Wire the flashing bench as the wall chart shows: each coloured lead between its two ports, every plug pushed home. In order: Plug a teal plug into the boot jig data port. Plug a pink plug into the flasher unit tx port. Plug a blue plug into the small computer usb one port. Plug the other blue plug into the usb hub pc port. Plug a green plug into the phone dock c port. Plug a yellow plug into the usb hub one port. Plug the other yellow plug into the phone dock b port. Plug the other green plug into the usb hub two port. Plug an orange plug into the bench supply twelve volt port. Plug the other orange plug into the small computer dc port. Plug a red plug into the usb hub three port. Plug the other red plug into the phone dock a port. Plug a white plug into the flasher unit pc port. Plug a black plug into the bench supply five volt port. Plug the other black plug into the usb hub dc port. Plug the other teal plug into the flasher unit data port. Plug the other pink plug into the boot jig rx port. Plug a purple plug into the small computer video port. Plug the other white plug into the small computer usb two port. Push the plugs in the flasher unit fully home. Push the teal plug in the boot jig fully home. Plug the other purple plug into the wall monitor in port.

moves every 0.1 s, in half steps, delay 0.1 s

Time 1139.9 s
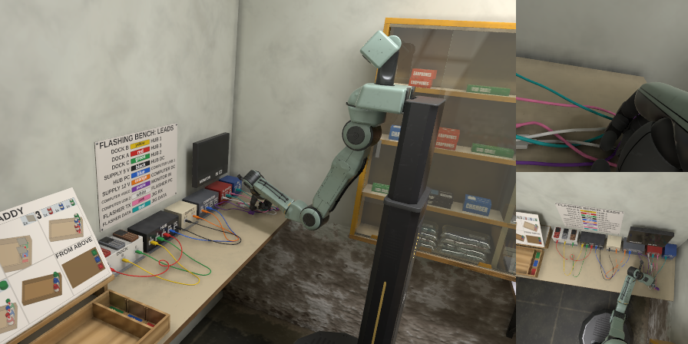C518 R512701702480595524577500564004t522540629i524573631m508553590r487548580e570667616

R502514499503492503500
R500516500
R500510500
hold
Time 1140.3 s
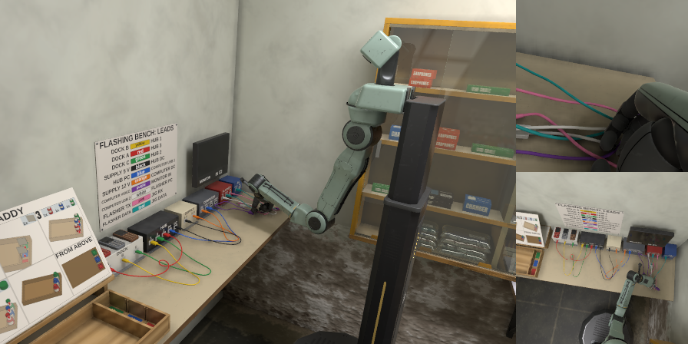C518 R513703702476594524572501570004t522540629i524573631m508553590r487548580e575668613

hold
hold
hold
R500504500
R500508500
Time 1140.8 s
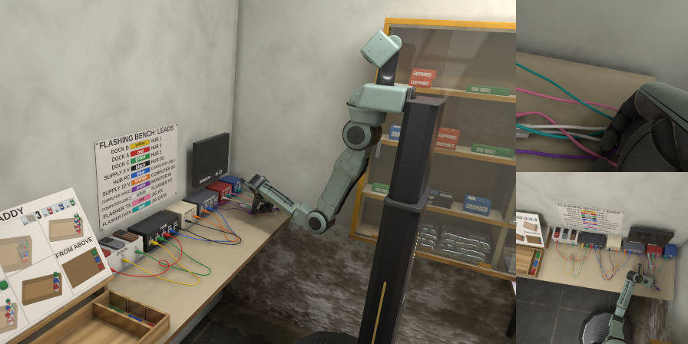C518 R513704702476594524572501570003t522540628i524573631m508553590r487548580e575668613

hold
R498506501t500498502
hold
hold
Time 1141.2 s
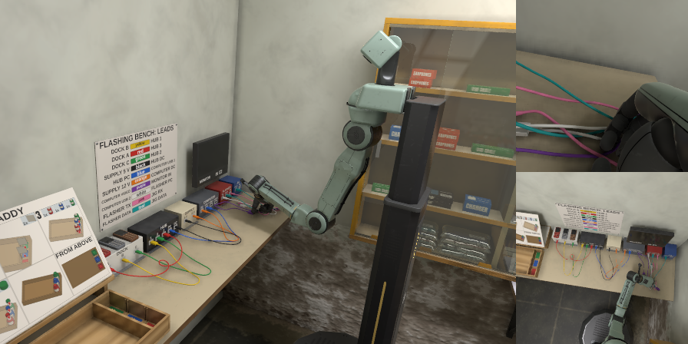C518 R513704702475594524572501570003t522541628i524573631m508553590r487548580e575668613

hold
Rt500497502
hold
Rt500500501i500498500
Rt500504501i501495500
Rt500504500
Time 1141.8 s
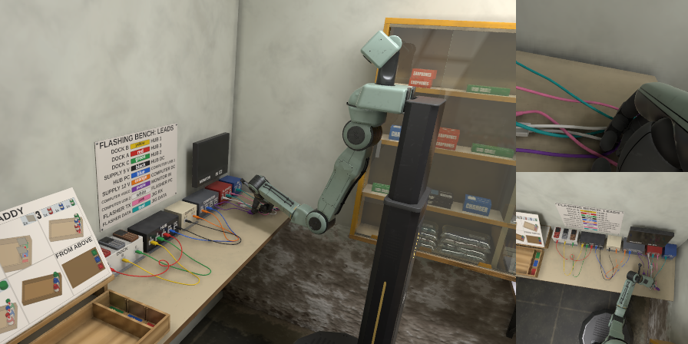C518 R513704702475594524572501570003t522541628i524573631m508553590r487548580e575668613

Rt500504500i500495500
Rt500503500i500495500
Ri500495500
Rt500503500i501495499
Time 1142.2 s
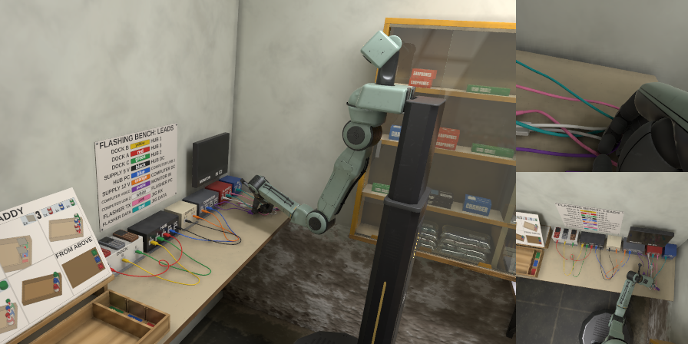C518 R513705702475594524572501570000t522546628i525566631m508553590r487548580e575668613

Rt500504500i501495499
Ri501495498
Rt500504500
Rt500501499i500498498m500500499
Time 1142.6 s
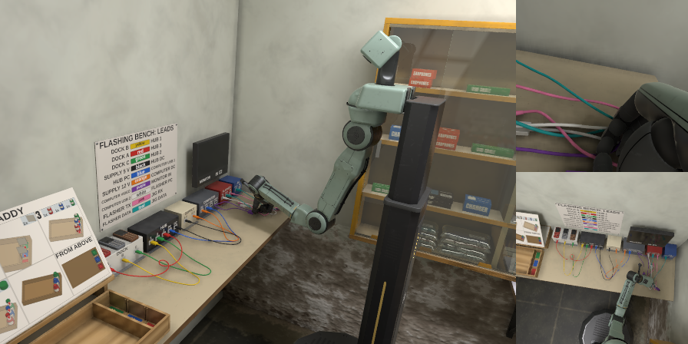C518 R513705702475594524572501570000t522548629i525563631m508553590r487548580e575668613

Rt501504498i501495497m500500497r500500497
Rt501505497i501494497m500499496r500500496
R500494500m500500496
R502486499m500500496r500500496
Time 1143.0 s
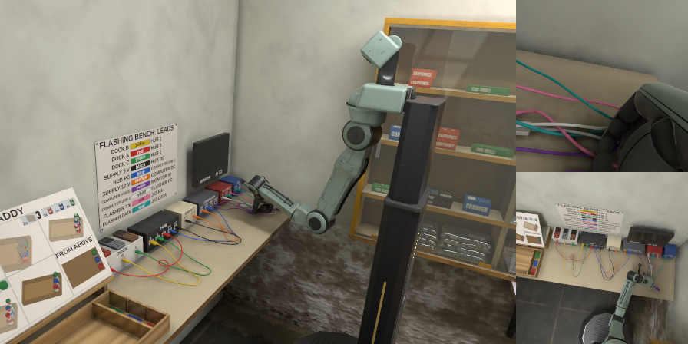C518 R513705702476594524572501570000t522548629i525562630m508552587r487549577e575668613

R505482494t501506497i501495497m500500496
R506482492m500500496r500500497
R505488494m500500496r500501497
Rm500500496r500501497
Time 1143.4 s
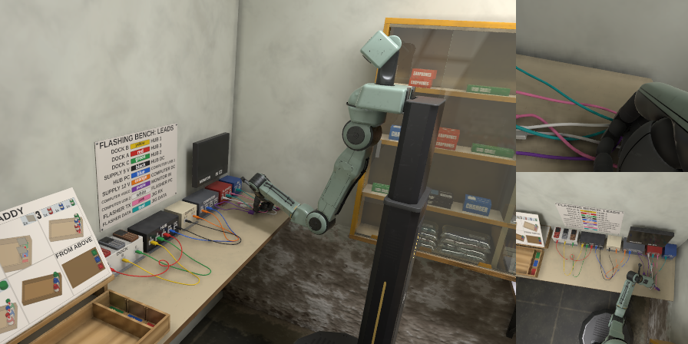C518 R514701701476594524572501570000t522548629i525562631m508552582r487549573e575668612

Rm500500496r500501497
Rr500501497
Rt501503499i500498499m500501498
Rt501502499i501500499m500501501r500501500
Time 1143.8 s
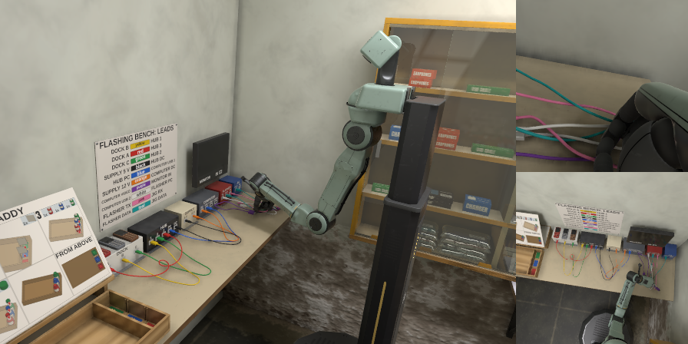C518 R514701701476594524572501570000t522548629i525562631m509553577r487550569e575669612

Rt501501499m500500504r500500503
hold
Rt501500499i500501500m500499504r500499504
Rt500495499i499506500m499500506r500498505
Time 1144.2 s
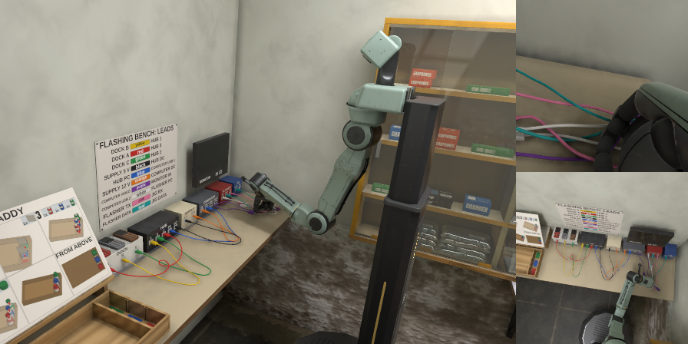C518 R514701701476594524572501570000t522548629i526563630m509553580r487550571e575668612

Rt500492500i498510500m499500507r500499506
Rt500492500i498509500m500500507r500499506
Rm500500503
R500500500499498498500t500498500m500500502
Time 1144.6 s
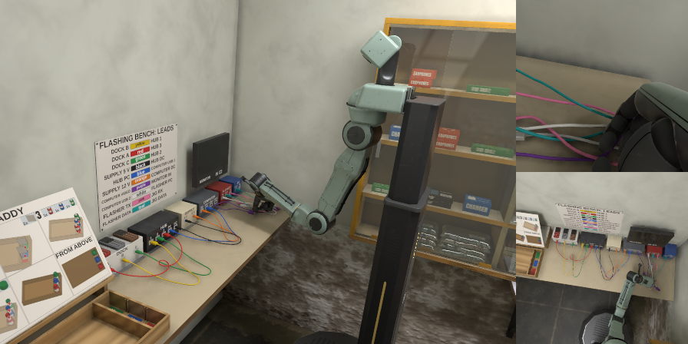C518 R514701701476594524572501570002t522541628i524572630m508552588r487549578e575668612

R507498494496494493500
R514496490488488489500t500501500i500499500
R514500490486486488500
R510506493488488489500
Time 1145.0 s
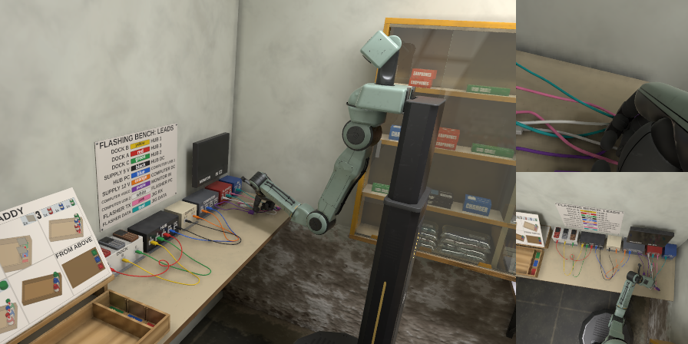C518 R515701700479596519568500573005t522539628i524574631m508552590r487548580e575669612

R505514496494492493500
R502518499
R500514500499500498500
hold
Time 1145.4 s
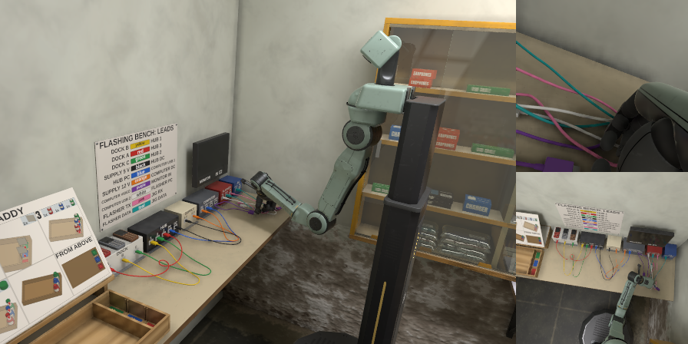C518 R517703698484598513563500577004t522540628i524573631m508552590r487548580e576669613

hold
hold
R499510498
R499518498
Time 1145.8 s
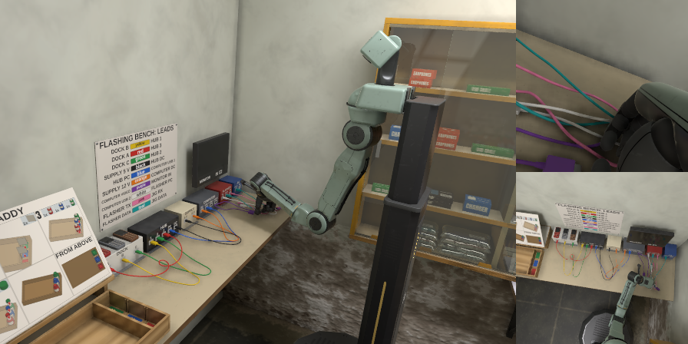C518 R517704698484598513564500577004t522540628i524573631m508552590r487548580e576668613

hold
R499506498
hold
hold
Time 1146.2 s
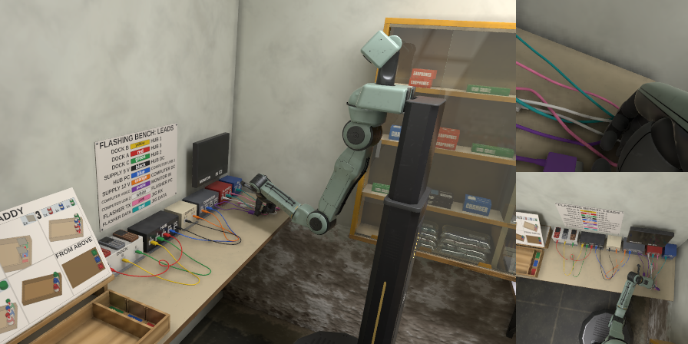C518 R517705698484598514564500577004t522540628i524573630m508552590r487548580e576669612

Ri500500501
Rt500502501i500498501
Rt500504500i500496500
Rt500504500i500495500
